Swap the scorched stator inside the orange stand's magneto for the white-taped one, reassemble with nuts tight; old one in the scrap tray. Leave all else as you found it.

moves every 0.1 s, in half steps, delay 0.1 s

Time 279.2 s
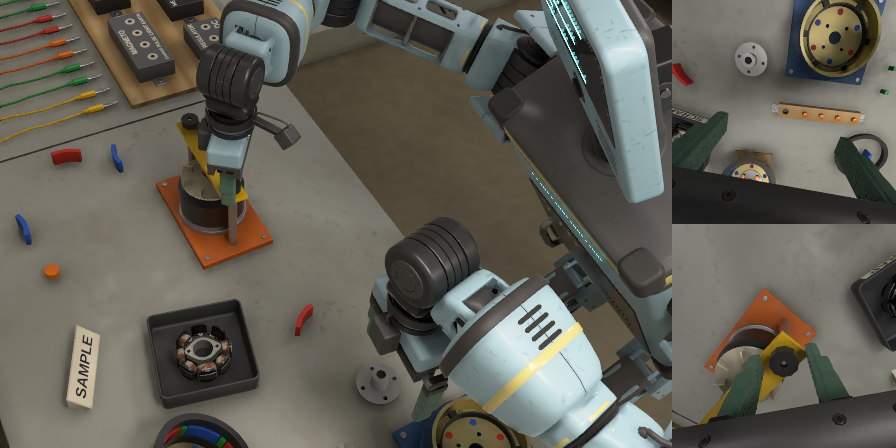C550 R478720450500600499508499400044e513676518 L534705366500600500540500408110e589665313

R500500500502386499500
R500500500500388500500e498506501
R500500500500386500500
R500500500500386500500
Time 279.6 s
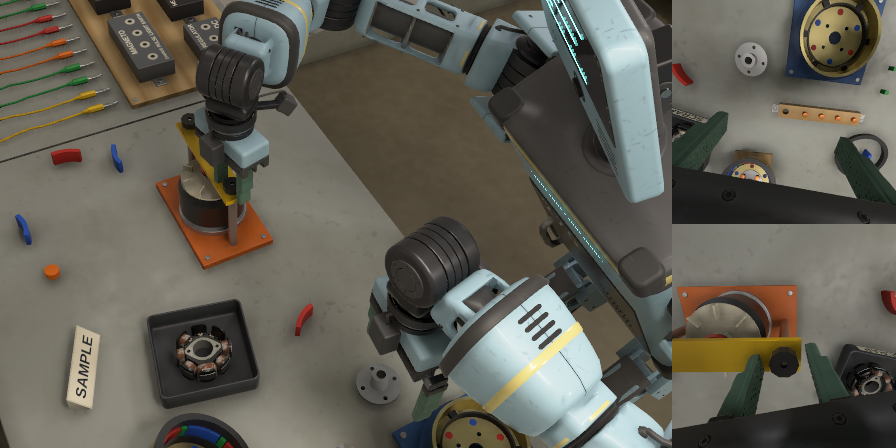C550 R478720450500600499581500441044e513677517 L534705366500600500540500408110e589663313

R500504500502388499500e501502497
R499500498500386500500
R500498500500386500500
R500498500500388500500e500500500
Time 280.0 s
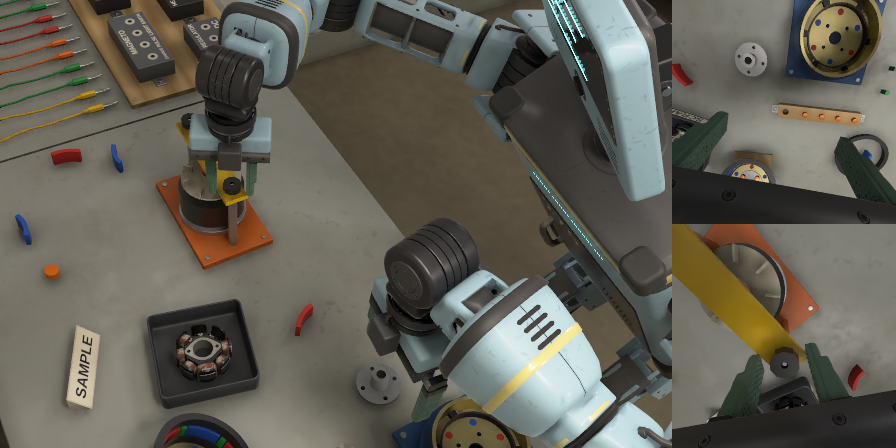C550 R478720450500600500597500523044e513678517 L534706366500600500540500408110e589664313

R501502502502388499500
R500500500500386500500
R500500500500388500500
R500500500500388500500e497500499
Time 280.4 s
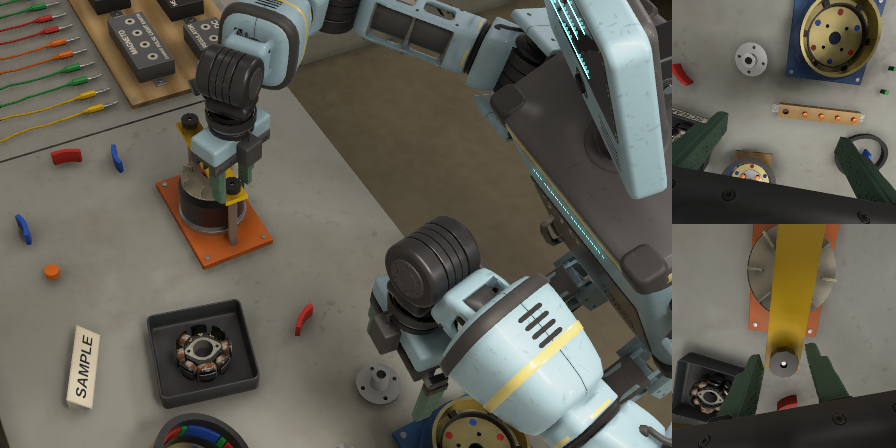C550 R478720450500600500548500588044e512679517 L534706366500600500540500408110e589664313

R500500500500386500500
R500498500500386500500
R500502500500390500500e498500501
R500500500500412500500
